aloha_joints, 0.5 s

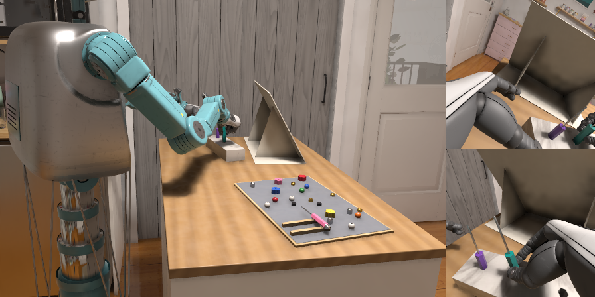R joints 42 7 -43 80 17 -53 74, 599 27 85, 15 66 -74, 97 -25 -3, 2, tips 15 34 124, 16 57 126, 6 45 63. L joints 52 15 2 35 78 -67 -6, 635 193 94, -8 -92 -37, -99 4 12, 96, tips 15 12 123, 21 -106 124, 4 -106 125. Torso joints 382. Base. Camera -360 -1256 463, 57 77 -27, 81 -59 2
[0.904, 0.255, 0.031, 0.603, 1.358, -1.177, -0.107, 1.00, 0.015, 0.012, 0.123, 0.021, -0.106, 0.124, 0.004, -0.106, 0.125, 0.741, 0.123, -0.749, 1.393, 0.300, -0.923, 1.299, 0.02, 0.015, 0.034, 0.124, 0.016, 0.057, 0.126, 0.006, 0.045, 0.063, 0.382, 0.000, 0.000, 0.000]

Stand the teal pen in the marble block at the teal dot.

[0.904, 0.255, 0.031, 0.604, 1.357, -1.177, -0.106, 1.00, 0.015, 0.012, 0.123, 0.021, -0.106, 0.124, 0.004, -0.106, 0.125, 0.684, 0.143, -0.714, 1.392, 0.350, -0.780, 1.293, 0.00, 0.017, 0.045, 0.121, 0.018, 0.047, 0.122, 0.006, 0.045, 0.063, 0.382, 0.000, 0.000, 0.000]
